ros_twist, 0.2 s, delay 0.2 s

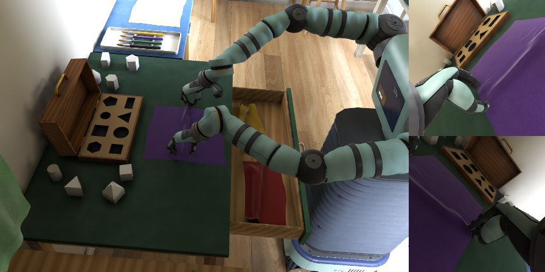R 725 -103 848, 1 0 -100, 100 -2 1, 0, tips 9 34 101, 21 39 105, 3 42 105. L 729 105 841, 1 0 -100, -100 2 -1, 38, tips 12 -14 104, 18 -65 105, 3 -65 105. Base. Camera 663 791 1728, 0 -65 -76, -100 -6 5

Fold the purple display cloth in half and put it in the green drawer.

right_twist: {linear: {x: 0.000, y: 0.000, z: 0.000}, angular: {x: 0.00, y: 0.00, z: 0.00}}
right_gripper: {position: 0.000}
right_thumb: {thumb_x: -0.015, thumb_y: -0.055, thumb_z: 0.047}
right_index: {index_x: 0.008, index_y: 0.031, index_z: 0.029}
right_middle: {middle_x: -0.002, middle_y: 0.024, middle_z: 0.016}
left_twist: {linear: {x: 0.001, y: 0.003, z: -0.035}, angular: {x: 0.00, y: 0.00, z: 0.00}}
left_gripper: {position: 0.038}
left_thumb: {thumb_x: 0.000, thumb_y: 0.000, thumb_z: 0.000}
left_index: {index_x: 0.000, index_y: 0.000, index_z: 0.000}
left_middle: {middle_x: 0.000, middle_y: 0.000, middle_z: 0.000}
cmd_vel: {linear: {x: 0.000, y: 0.000}, angular: {z: 0.00}}
